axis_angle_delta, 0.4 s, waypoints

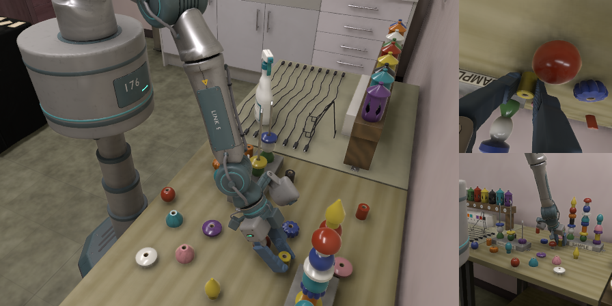R 726 -186 22, 57 0 -82, 1 100 0, 28. Base. Camera 829 -688 731, -36 69 -62, 89 46 0

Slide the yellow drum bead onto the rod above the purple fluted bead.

position: -1.3 1.3 14.2; rotation: -0.10 -0.90 0.42 5.4; gripper: 0.1
base: 0.0 0.0 0.0
